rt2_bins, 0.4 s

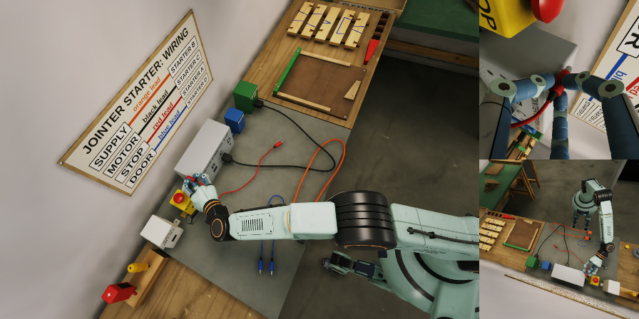R 766 169 161, 86 -34 -39, 26 -35 90, 13, tips 0 -14 145, 11 6 144, -14 10 147. Base. Camera 416 275 908, 29 -31 -91, -87 -48 -11

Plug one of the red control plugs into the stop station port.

0 129 127 127 128 128 128 255 128 128 128 126 127 128 129 127 127 128 128 128
